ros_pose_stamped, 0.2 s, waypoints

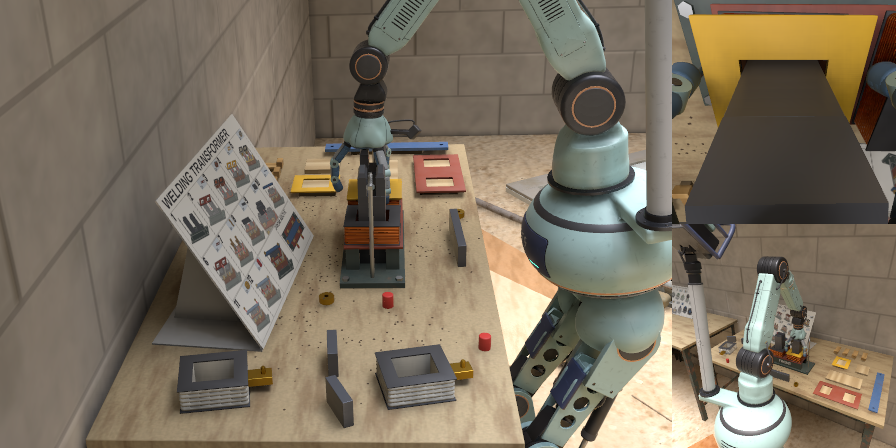R 395 -63 112, 5 1 -100, 64 77 4, 114, tips 0 -70 146, 60 35 147, -49 27 148. Base. Camera 608 1551 802, -8 -90 -43, -99 11 -4
pose: {position: {x: 0.3955, y: -0.0633, z: 0.1122}, orientation: {x: 0.338, y: 0.941, z: 0.013, w: 0.021}}
gripper: {position: 0.1140}
thumb: {thumb_x: 0.0000, thumb_y: -0.0699, thumb_z: 0.1463}
index: {index_x: 0.0602, index_y: 0.0348, index_z: 0.1468}
middle: {middle_x: -0.0488, middle_y: 0.0268, middle_z: 0.1476}
base: {forward: 0.0000, left: 0.0000, turn_left: 0.000}

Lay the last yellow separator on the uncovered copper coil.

pose: {position: {x: 0.3955, y: -0.0633, z: 0.1178}, orientation: {x: 0.338, y: 0.941, z: 0.013, w: 0.021}}
gripper: {position: 0.1169}
thumb: {thumb_x: 0.0000, thumb_y: -0.0676, thumb_z: 0.1463}
index: {index_x: 0.0601, index_y: 0.0343, index_z: 0.1463}
middle: {middle_x: -0.0565, middle_y: 0.0325, middle_z: 0.1468}
base: {forward: -0.0002, left: -0.0002, turn_left: 0.000}
